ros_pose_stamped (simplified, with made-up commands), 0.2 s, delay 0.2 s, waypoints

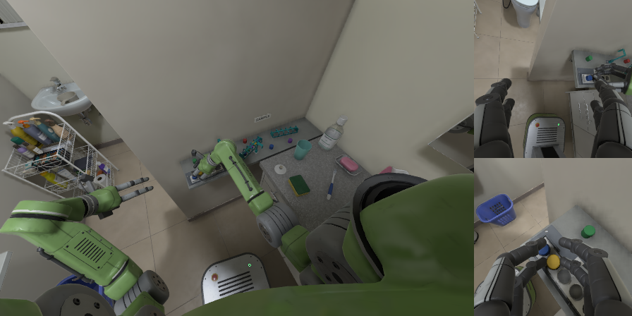R 558 52 959, 29 55 -79, 89 -46 0, 18, tips 18 -17 146, 18 17 147, -18 18 147, -18 -18 147. L 448 289 1077, 55 -25 -80, 8 -94 34, 126, tips 18 74 147, 18 -74 147, -18 -74 147, -18 74 147. Base. Head -16 53. Camera 104 -19 1620, 58 -17 -80, -28 -96 0
right_pose: {position: {x: 0.5578, y: 0.0519, z: 0.9594}, orientation: {x: -0.808, y: -0.490, z: -0.280, w: 0.170}}
right_gripper: {position: 0.0180}
right_thumb: {thumb_x: 0.0184, thumb_y: -0.0171, thumb_z: 0.1464}
right_index: {index_x: 0.0184, index_y: 0.0169, index_z: 0.1469}
right_middle: {middle_x: -0.0184, middle_y: 0.0177, middle_z: 0.1466}
right_ring: {ring_x: -0.0184, ring_y: -0.0176, ring_z: 0.1466}
left_pose: {position: {x: 0.4484, y: 0.2886, z: 1.0769}, orientation: {x: 0.945, y: 0.086, z: 0.275, w: 0.155}}
left_gripper: {position: 0.1261}
left_thumb: {thumb_x: 0.0184, thumb_y: 0.0740, thumb_z: 0.1466}
left_index: {index_x: 0.0184, index_y: -0.0741, index_z: 0.1465}
left_middle: {middle_x: -0.0184, middle_y: -0.0741, middle_z: 0.1465}
left_ring: {ring_x: -0.0184, ring_y: 0.0741, ring_z: 0.1465}
base: {forward: 0.0000, left: 0.0000, turn_left: 0.000}
head: {pan: -0.280, tilt: 0.924}

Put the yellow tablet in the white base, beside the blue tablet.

right_pose: {position: {x: 0.5580, y: 0.0511, z: 0.9536}, orientation: {x: -0.808, y: -0.489, z: -0.280, w: 0.170}}
right_gripper: {position: 0.0183}
right_thumb: {thumb_x: 0.0184, thumb_y: -0.0173, thumb_z: 0.1465}
right_index: {index_x: 0.0184, index_y: 0.0172, index_z: 0.1470}
right_middle: {middle_x: -0.0184, middle_y: 0.0079, middle_z: 0.1436}
right_ring: {ring_x: -0.0184, ring_y: -0.0087, ring_z: 0.1436}
left_pose: {position: {x: 0.4480, y: 0.2879, z: 1.0773}, orientation: {x: 0.945, y: 0.085, z: 0.275, w: 0.154}}
base: {forward: 0.0001, left: -0.0003, turn_left: 0.001}
head: {pan: -0.268, tilt: 0.924}
